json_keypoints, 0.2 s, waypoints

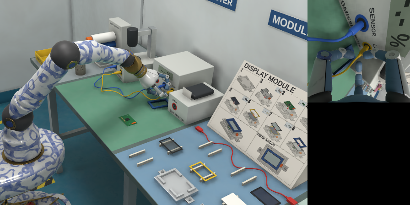R 675 -68 46, 68 -24 -69, 38 -69 62, 23, tips 0 -20 133, 17 10 133, -17 10 133. Base. Camera -130 -1221 847, 47 72 -52, 86 -51 6
{"arm": {"points": [593.7, -39.3, 129.4, 667.1, -53.6, 33.1, 683.6, -83.2, 59.6], "thumb": [0.0, -19.9, 132.5], "index": [16.5, 9.8, 132.7], "middle": [-16.9, 9.6, 132.7]}, "base": [0.0, 0.0, 0.000]}

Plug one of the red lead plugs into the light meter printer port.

{"arm": {"points": [584.2, -35.8, 141.6, 656.9, -49.3, 44.5, 674.1, -80.0, 71.9], "thumb": [0.0, -19.9, 132.7], "index": [16.9, 10.0, 132.7], "middle": [-17.7, 9.9, 132.7]}, "base": [0.1, 0.0, 0.000]}
